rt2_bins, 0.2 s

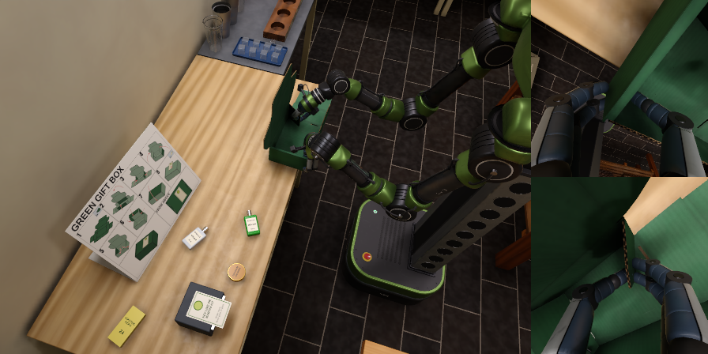R 649 -64 915, 40 1 -92, -54 -80 -24, 0, tips 0 8 139, 12 24 147, -12 25 147. L 551 120 904, 9 -3 -100, 44 -90 7, 26, tips 0 24 143, 12 -23 145, -12 -15 144. Base. Camera 492 935 2089, 14 -51 -85, -95 -30 3

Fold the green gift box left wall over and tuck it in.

0 128 128 128 128 128 128 255 128 128 128 128 128 128 128 128 128 136 129 128 135 122 100 208 128 128 128 128 128 128 128 128 128 128 128 128
